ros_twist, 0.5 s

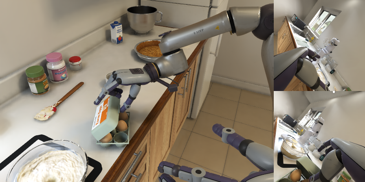R 568 -97 1058, 45 45 -77, 54 55 63, 52, tips 16 0 137, 27 101 139, 5 36 98, -11 31 88. L 276 130 1227, 89 -41 -21, -41 -91 1, 106, tips 17 12 136, 28 -115 137, 6 -116 138, -18 -116 134. Camera 267 365 1492, 34 -74 -58, -91 -41 -1

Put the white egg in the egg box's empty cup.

right_twist: {linear: {x: 0.138, y: 0.066, z: 0.069}, angular: {x: 0.00, y: 0.00, z: 0.00}}
right_gripper: {position: 0.052}
right_thumb: {thumb_x: -0.002, thumb_y: 0.000, thumb_z: 0.000}
right_index: {index_x: 0.000, index_y: 0.000, index_z: 0.000}
right_middle: {middle_x: 0.000, middle_y: 0.000, middle_z: 0.000}
right_ring: {ring_x: 0.000, ring_y: 0.000, ring_z: 0.000}
left_twist: {linear: {x: 0.000, y: 0.000, z: 0.000}, angular: {x: 0.00, y: 0.00, z: 0.00}}
left_gripper: {position: 0.106}
left_thumb: {thumb_x: 0.000, thumb_y: 0.000, thumb_z: 0.000}
left_index: {index_x: 0.000, index_y: 0.000, index_z: 0.000}
left_middle: {middle_x: 0.000, middle_y: 0.000, middle_z: 0.000}
left_ring: {ring_x: 0.000, ring_y: 0.000, ring_z: 0.000}
